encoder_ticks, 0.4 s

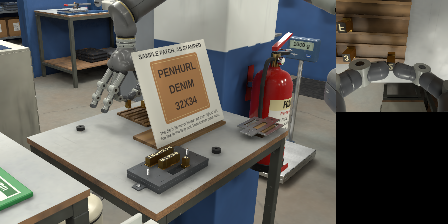R joints 35 63 10 58 -29 70 -96, 685 -359 55, 0 0 -100, 62 78 0, 5, tips 0 -16 158, 30 111 167, 0 12 160, -30 111 167. Torso joints 792. Base. Camera 418 760 446, 11 -93 -35, -99 -12 1
2443,2767,2160,2707,1713,2843,958,5,0,-16,158,30,111,167,0,12,160,-30,111,167,792,0,0,2048

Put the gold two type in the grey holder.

2443,2740,2159,2708,1708,2877,944,0,0,-14,157,30,111,167,0,8,159,-30,111,168,792,0,0,2048
